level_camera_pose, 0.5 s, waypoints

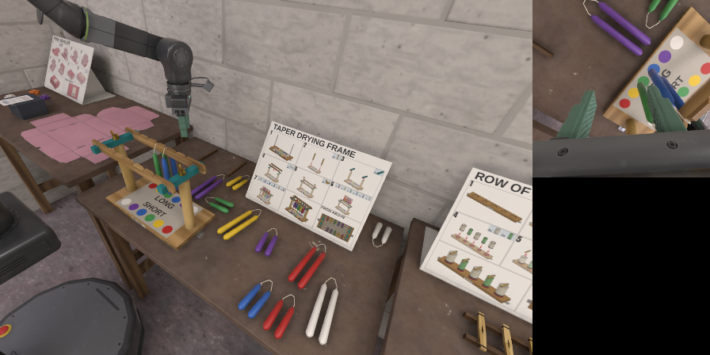R -238 394 749, 1 100 -1, 15 -1 -99, 56. Base. Camera 649, 5 61 79, 100 -8 0
R441598437501600499515499401056 B500500500

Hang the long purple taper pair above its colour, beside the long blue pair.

R457626450480595478567496426059
